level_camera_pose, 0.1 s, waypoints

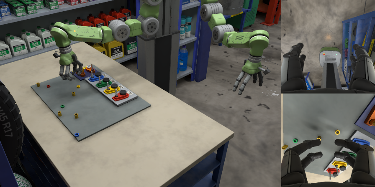R -365 729 1253, 11 99 -4, 42 -1 91, 32, tips 18 -24 131, 18 23 131, -18 24 130, -18 -23 131. L 533 749 1176, 0 100 0, -86 0 -51, 126, tips 18 74 147, 18 -74 147, -18 -74 147, -18 74 147. Base. Camera 826, -1 55 83, 100 1 0
R409682563511599496542499591032t500500500i500500500m500500500r500500500 L633687544500600500414500449126t500500500i500500500m500500500r500500500 B500500500

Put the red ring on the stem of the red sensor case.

R388692568504600498549500587032
